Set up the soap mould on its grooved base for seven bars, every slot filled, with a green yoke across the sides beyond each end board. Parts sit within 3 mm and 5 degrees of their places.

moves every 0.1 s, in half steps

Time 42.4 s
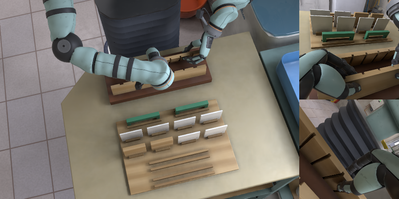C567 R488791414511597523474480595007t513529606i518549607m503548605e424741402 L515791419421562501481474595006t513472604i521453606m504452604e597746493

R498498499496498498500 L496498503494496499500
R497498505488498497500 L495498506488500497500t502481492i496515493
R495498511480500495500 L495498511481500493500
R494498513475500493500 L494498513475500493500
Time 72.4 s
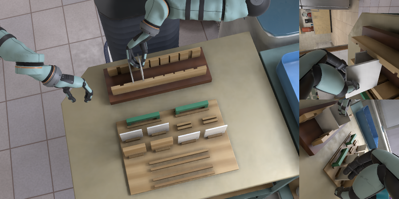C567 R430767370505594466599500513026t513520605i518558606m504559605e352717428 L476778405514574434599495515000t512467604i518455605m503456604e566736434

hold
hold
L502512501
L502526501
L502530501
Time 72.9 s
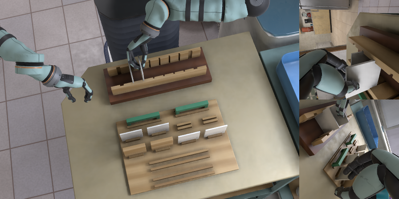C567 R430767370505594466599500513026t513520605i518558606m504559605e352717428 L476781404514574434599495515000t512467604i518455605m503456604e566738435

L501530503e498508504
L500522504502502501500e497504501
L501512503e498506504
L501504503500500500500
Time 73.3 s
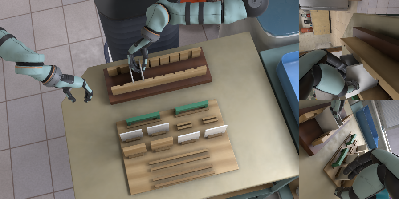C567 R430767370505594466599500513026t513520605i518558606m504559605e352717428 L476787405513574434599495514000t512467604i518455605m503456604e566740436

hold
L502498501
hold
Rt500503500i500496500m500498500 Lt499498500i499501500m501500500
Rt500504499i500497499m500499500 Lt500499500m501500500
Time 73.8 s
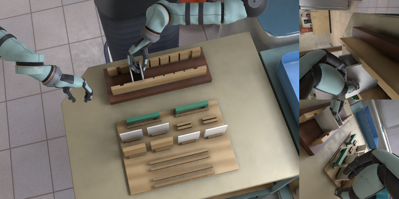C567 R430767370505594466599500513025t513520605i518558606m504558605e352717428 L476787404514574434599495514000t512468604i518455605m503456604e566741436

Rt501514496i499490497m500496499 L501498503t500500499i500499500m500499500
Rt500503500i500498500m500497500 Lt500501500
Rt500509498i500493499m500497499 Li501498500m499498500
Rt499495502i500503502m500500501 Lt500502500i501497500m499498500
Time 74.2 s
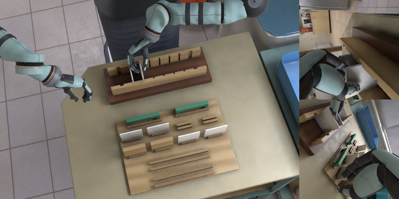C567 R430767370505594466599500513013t513528603i518552605m504555605e352717428 L476787404514574434599495514003t512470605i518453605m503454604e566741436

Rt500504499i500497499m500498500 Lt500503500i500496500m500496500
Rt499495502i500504501m500499501 Lm500496500
Rt500497501 Lt501503500
Lm500497501
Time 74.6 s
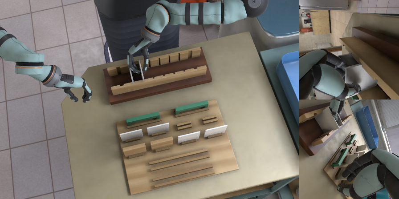C567 R430767370505594466599500513014t513527604i518553605m504554605e352717428 L476787404514574434599495514009t512472605i518450605m503451604e566741436

Ri500501500 L501494503i500499500m500497501
L501478503m501497501
L504458502
L520446500502496501500
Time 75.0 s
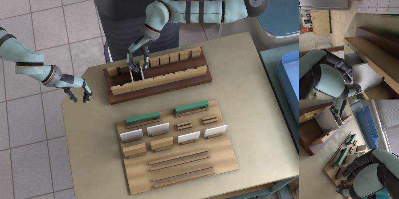C567 R430767370505594466599500513016t513525605i518554605m504554605e352717428 L476782405514574434599495514012t513473605i518449605m504448605e566738435

L538442498502490501500i499500500
L568456497503482504500
L593476495505474504500
L605486494505472504500e571472551
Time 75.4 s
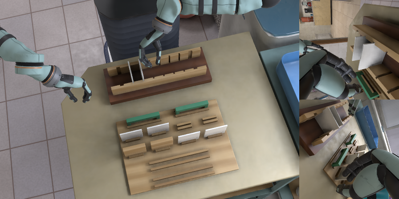C567 R430767370505594466599500513016t513525605i518554605m504554605e352717428 L490774403520576439596496527012t513473605i518449605m504448605e577731440

R504496502499502502500 L605486494503472504500e569466555
R513500500496514505500 L605486494503470504500e565464559
R524504496493526506500 L603488493505470504500
R529504494491532505500 L603486493505472504500
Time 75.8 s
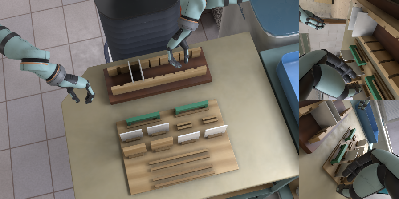C567 R433768369499593464600502503016t513525605i518554605m504554605e353717426 L513771402530579446588499547012t513473605i517449605m504448605e592723453

R532504493491534505500 L605486494505472504500
R534504494490534507500 L605486492505470504500
R534504494490534507500 L603486493505470504500
R532506493490534507500 L596488494505474504500
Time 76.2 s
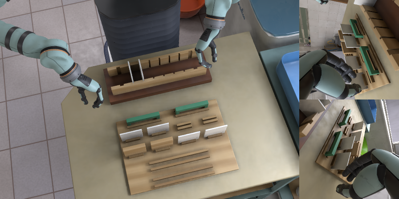C567 R439769367485590460597506478016t513525605i518554605m504554605e358722421 L537769400537582457576500565012t513473605i517449605m504448605e601714468

R530504492490534507500 L589488493503476504500
R530506492490534507500 L578488494503478504500
R532506493490534507500 L564490495501482503500
R532506493490534507500 L550492497502486501500
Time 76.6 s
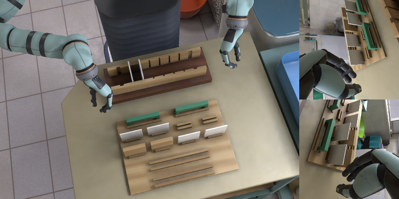C567 R446771365470586460588508453016t513525605i518554605m504554605e368730414 L554767399541584465565501576012t513473605i517449605m504448605e604707478

R530504492490534507500 L537492497502490501500
R530506492490534507500 L518494500500494500500
R531506490490534507500
R528506491492534507500
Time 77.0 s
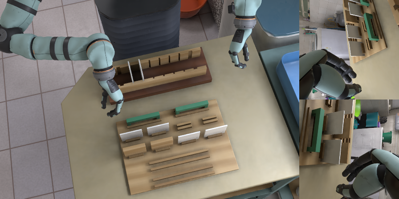C567 R452773362457582463572507431016t513525605i518554605m504554605e382738408 L559767398542585468561500579012t513473605i517449605m504448605e605705480

R528506491492534507500
R530506492490534507500
R530506492490534507500
R531508490492532507500
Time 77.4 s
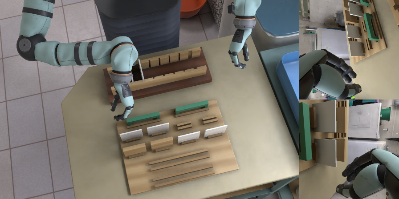C567 R459774360444578471551505414016t513525605i518554605m504554605e398744405 L559767398542585468561500579012t513473605i517449605m504448605e605705480

R530508488492532507500
R529510485490534507500
R529514480490532507500
R524520472495524506500
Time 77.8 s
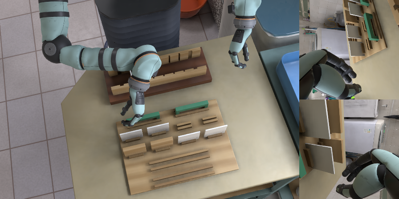C567 R466777356434573482528501404016t513525605i518554605m504554605e416749405 L559767399542585468561500579012t513473605i517449605m504448605e605705480

R519524465496514503500
R509522467
R503516475500500500500
R499506488
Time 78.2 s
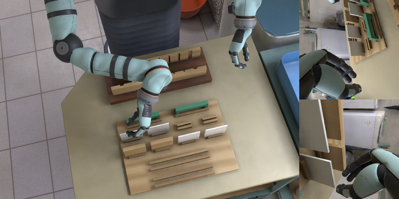C567 R469782349432572485521500402016t513525605i518554605m504554605e423746404 L559767398542585468561500579012t513473605i517449605m504448605e605705480

hold
hold
hold
R497498501
hold
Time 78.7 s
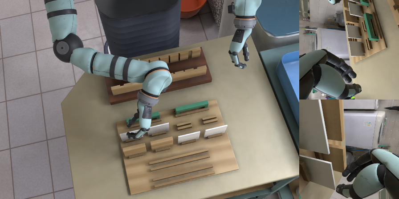C567 R469782348432572485522500402016t513525605i518554605m504554605e423746404 L559767399542585468561500579012t513473605i517449605m504448605e605705480

L496496500
hold
hold
hold
R496510503e502494496
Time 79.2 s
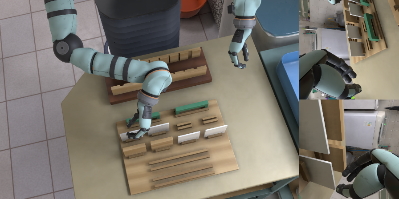C567 R469782348432572485522500402016t513525605i518554605m504554605e423746404 L559766398542585468561500579012t513473605i517449605m504448605e605705480

R497522501
R497526501
R499528502
R497524501
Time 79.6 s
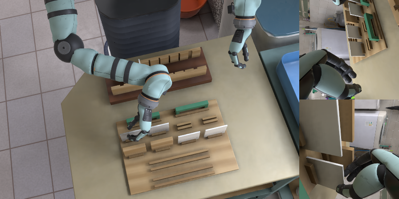C567 R469788348432572485522500402016t513525605i518554605m504554605e424746404 L559767398542585468561500579012t513473605i517449605m504448605e605705480

R496518503
R496508503
hold
hold
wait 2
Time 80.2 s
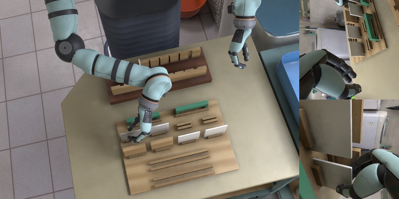C567 R469791348432572485522500402016t513525605i518554605m504554605e424747405 L559767398542585468561500579012t513473605i517449605m504448605e605705480

hold
R495496502
hold
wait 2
Rt501510499i500492499m500490498
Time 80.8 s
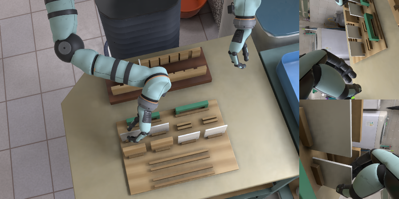C567 R468791348432572485522500402016t513525605i518554605m504553605e424747404 L559766398542585468561500579012t513473605i517449605m504448605e605705480

hold
Ri500492499
Ri500495500
Rt500505500i500496500m500496499
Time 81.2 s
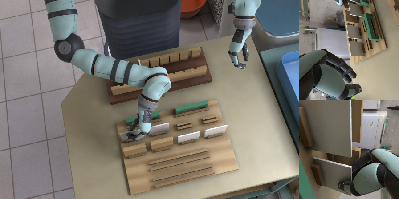C567 R468791348432572485522500402001t514532604i518546605m504545604e424747405 L559766398542585468561500579012t513473605i517449605m504448605e605705480

Rt500507499i499494499m500495499
Rt500510498i499493498m500494498
Rt500512496i499492497m500493497
Rt500515494m500493496
Rt500514494i500496498
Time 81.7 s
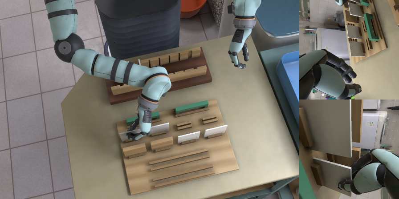C567 R468791348432572485522500402000t513532605i517544605m503544604e424747404 L559767398542585468561500579012t513473605i517449605m504448605e605705480

hold
hold
R499476502
R498454504498498499500
R497438507498488499500
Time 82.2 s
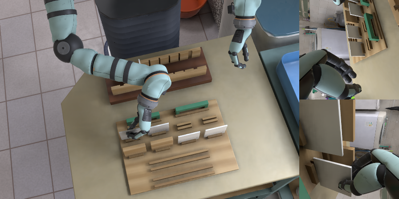C567 R468786348432572484523500403000t513533605i518545605m503544604e423746404 L559767398542585467561500579012t513473605i517449605m504448605e605705480

R500430513500476500500e463476485
R514438526500468500500
R530454539500464500500
R549470547500462500500
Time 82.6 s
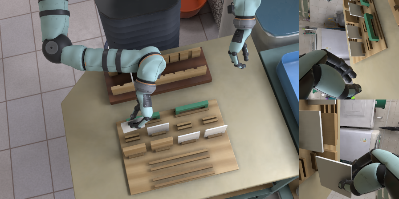C567 R472774353438572469544499410000t513533604i518545605m503543604e416743402 L559766398542585467561500579012t513473605i517449605m504448605e605705480

R561484553501462503500
R566490557501464503500e520492496
R566490557500464500500e522490495
R565490559501464498500e521490497
